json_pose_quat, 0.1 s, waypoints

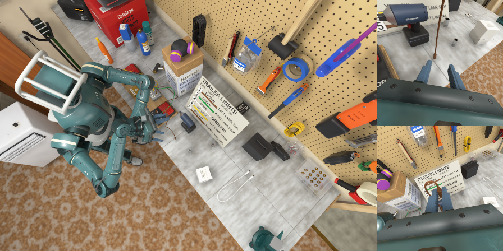R 529 -35 477, 72 52 -46, 58 -82 -3, 10. L 457 -37 96, 83 7 -55, 9 -100 0, 40. Base. Camera 682 -325 1274, -5 32 -95, 99 16 0
{"right": {"position": [0.529, -0.035, 0.477], "rotation": [0.170, -0.816, -0.250, -0.493], "gripper": 0.010}, "left": {"position": [0.457, -0.037, 0.096], "rotation": [0.021, -0.878, -0.038, -0.476], "gripper": 0.040}, "base": [0.000, 0.000, 0.000]}

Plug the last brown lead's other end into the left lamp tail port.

{"right": {"rotation": [0.164, -0.818, -0.248, -0.492], "gripper": 0.000}, "left": {"position": [0.456, -0.038, 0.097], "rotation": [0.023, -0.880, -0.039, -0.473]}, "base": [0.000, 0.000, -0.001]}
